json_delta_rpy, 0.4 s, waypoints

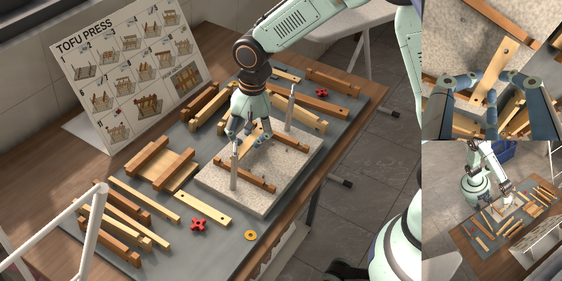R 397 16 69, 0 0 -100, 100 0 0, 31, tips 0 -25 147, 18 11 146, -21 13 146. Base. Camera -28 767 848, 43 -60 -68, -81 -59 1

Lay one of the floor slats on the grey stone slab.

{"arm": {"position": {"x": -1.1, "y": 3.0, "z": -8.3}, "rotation": {"roll": 0.1, "pitch": 0.2, "yaw": -2.2}, "grip": 0.12, "thumb": {"thumb_x": 0.0, "thumb_y": 3.6, "thumb_z": -1.3}, "index": {"index_x": -0.9, "index_y": -2.8, "index_z": -0.6}, "middle": {"middle_x": 0.2, "middle_y": -1.6, "middle_z": -0.1}}}
